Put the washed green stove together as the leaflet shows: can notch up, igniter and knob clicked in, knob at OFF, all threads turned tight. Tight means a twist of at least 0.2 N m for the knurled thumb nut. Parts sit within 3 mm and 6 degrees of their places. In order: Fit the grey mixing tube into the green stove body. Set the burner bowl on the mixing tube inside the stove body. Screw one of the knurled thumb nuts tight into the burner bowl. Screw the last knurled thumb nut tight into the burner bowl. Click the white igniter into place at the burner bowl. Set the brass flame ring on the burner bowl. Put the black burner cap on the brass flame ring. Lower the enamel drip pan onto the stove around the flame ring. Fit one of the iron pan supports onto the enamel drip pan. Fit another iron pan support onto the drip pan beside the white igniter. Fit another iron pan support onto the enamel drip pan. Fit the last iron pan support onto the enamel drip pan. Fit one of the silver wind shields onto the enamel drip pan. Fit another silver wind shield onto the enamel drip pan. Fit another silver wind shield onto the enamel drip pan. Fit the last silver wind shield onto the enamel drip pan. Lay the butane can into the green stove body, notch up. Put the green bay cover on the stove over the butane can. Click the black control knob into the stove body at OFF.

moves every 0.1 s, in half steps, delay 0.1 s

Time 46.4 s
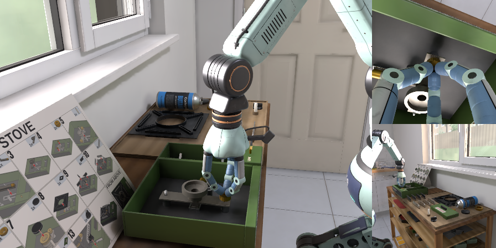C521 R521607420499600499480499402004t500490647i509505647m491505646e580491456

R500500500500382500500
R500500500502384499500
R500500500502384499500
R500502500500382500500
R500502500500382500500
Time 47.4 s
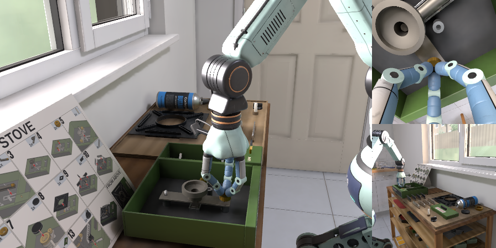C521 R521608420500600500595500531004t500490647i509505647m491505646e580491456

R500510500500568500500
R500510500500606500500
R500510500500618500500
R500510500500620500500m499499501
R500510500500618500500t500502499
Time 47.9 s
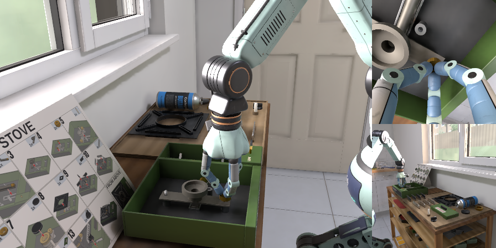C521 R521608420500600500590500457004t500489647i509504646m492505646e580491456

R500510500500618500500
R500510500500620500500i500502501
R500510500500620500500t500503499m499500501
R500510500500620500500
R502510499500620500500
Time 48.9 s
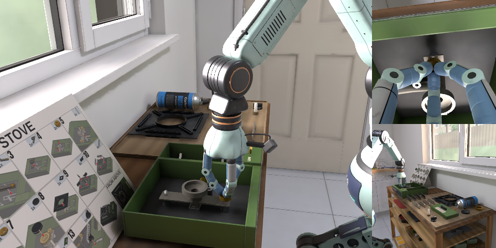C521 R521608420499600500412499453004t500489647i508504646m491505646e580491456

R500510500499620498500t500504498
R499510498500620500500
R499510498500620500500t500504498i501503502
R499510498498620501500
R500510500498620501500
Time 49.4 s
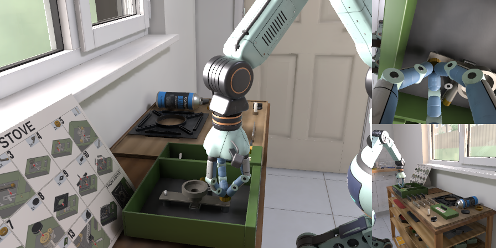C521 R521608420499600500413499549004t500489647i508505646m491505646e580491456

R500510500500620500500m499499501
R500510500500618500500
R500510500500620500500
R500510500498622501500i502503501
R500512500498620501500t500504498
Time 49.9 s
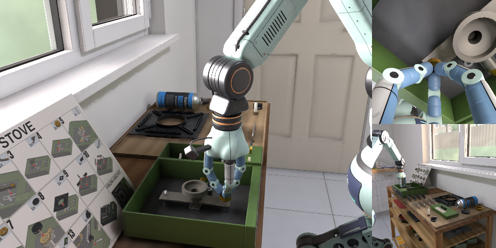C521 R521608420499600500504500600004t500490647i508505647m491505647e580491456

R500508500500598500500t500499500
R500498500500552500500t500498501
R499494498500516500500
Ri501500500
R500498500i500498499m501500499
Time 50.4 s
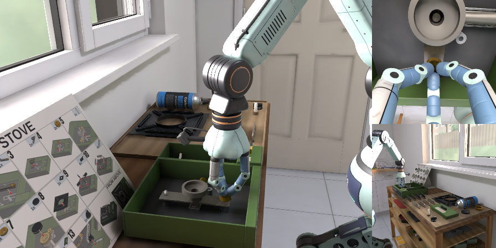C521 R521607420499600500565500576005t500491646i509507647m490505647e580491456

Ri499498499
hold
R500500500500478500500t500499500m500501500
R500500500500432500500
R500502500500398500500
R500502500500386500500
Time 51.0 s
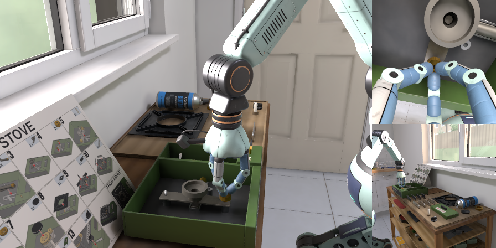C521 R521607420499600500537500593004t500490646i509505646m491505647e580491456

R500500500500382500500
R500500500500382500500
R500500500502384499500
R500500500502384499500
R500500500499382498500
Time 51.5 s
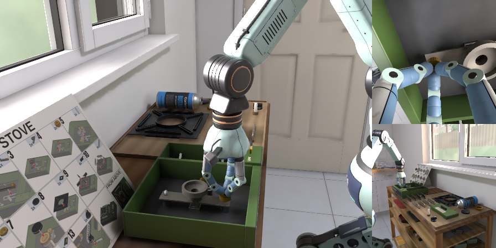C521 R521607420499600500433499574004t500490646i509505646m491505647e580491456

R500500500499384498500
R500500500500384500500
R500502500500384500500
R500502500500384500500
R498500501500384500500
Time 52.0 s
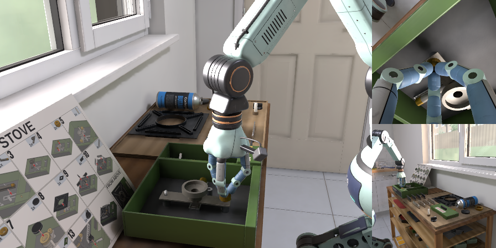C521 R521608420499600499407499463004t500490646i509505646m491505647e580491456

R500500500500384500500
R500500500500382500500
R500500500500384500500
R500500500502384499500
R500500500503382501500
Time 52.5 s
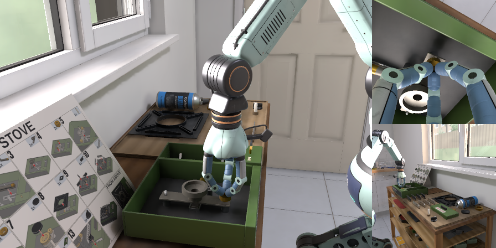C521 R521607420500600499480499402004t500490646i509505646m491505647e580491456

R500500500500382500500
R500500500500384500500
R500502500500384500500
R500500500500384500500
R500500500500384500500
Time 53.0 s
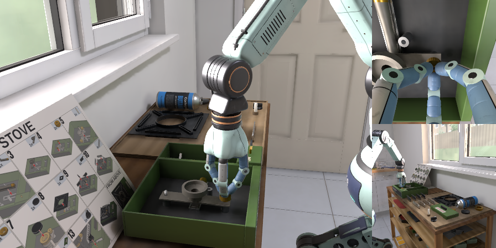C521 R521608420500600499585500448004t500490646i509505646m491505647e580491456

R500500500500384500500
R500500500500382500500
R500504500500404500500
R500510500500452500500
R500510500500510500500
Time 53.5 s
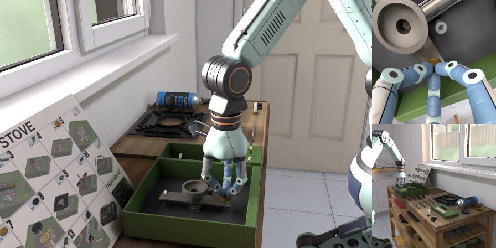C521 R521608420500600500595500532004t500490646i508506646m491505646e580491456

R500510500500568500500i501500500
R500510500500604500500
R500510500500618500500m499500501
R500510500500620500500t500499501i500500501
R500510500500620500500m498500501
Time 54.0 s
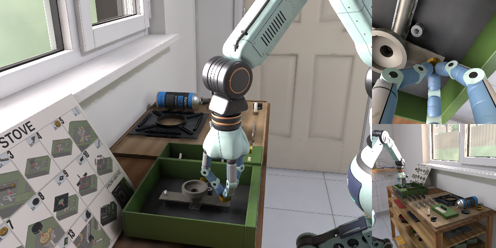C521 R521608420499600499590500457004t500490646i509505646m492505646e580491456

R500510500499620498500
R500510500499618498500t500499501
R502510499499620498500
R502510499500620500500i501501501m498501501
R502510499500618500500m498501501
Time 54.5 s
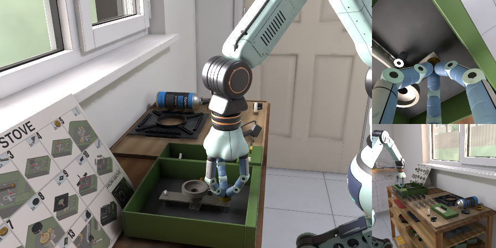C521 R521608420499600499502499400004t500490646i509505646m491505646e580491456

R502510499499620498500
R502510499499618498500t500499501
R502510499500620500500
R502510499498622501500
R501510497498620501500t500498501
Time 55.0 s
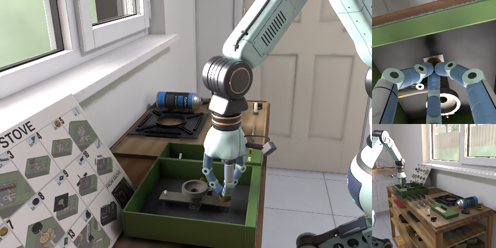C521 R521608420499600500407499463004t500490646i508505646m491505646e580491456

R501510497500620500500i502501501m498501501
R501510497500620500500
R499510498498620501500
R499510498498620501500
R499510498500620500500t500497501
